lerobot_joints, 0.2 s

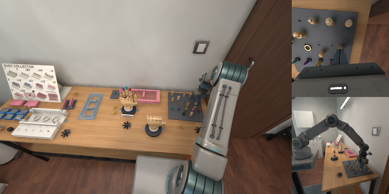R joints 19 56 2 79 -2 45 -24, 642 -183 59, 0 0 -100, 13 -99 0, 3. Torso joints 555. Base. Camera 2 158 784, 66 7 -75, 10 -99 0
{"j1.pos": 18.6, "j2.pos": 56.3, "j3.pos": 1.7, "j4.pos": 79.1, "j5.pos": -2.0, "j6.pos": 44.6, "j7.pos": -23.6, "grip.pos": 3, "t1.pos": 555.4, "forward.pos": 0.0, "left.pos": 0.0, "turn_left.pos": 0.0}

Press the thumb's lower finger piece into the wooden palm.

{"j1.pos": 18.6, "j2.pos": 55.2, "j3.pos": 1.8, "j4.pos": 79.4, "j5.pos": -2.0, "j6.pos": 45.5, "j7.pos": -23.6, "grip.pos": 0, "t1.pos": 555.3, "forward.pos": 0.0, "left.pos": 0.0, "turn_left.pos": 0.0}
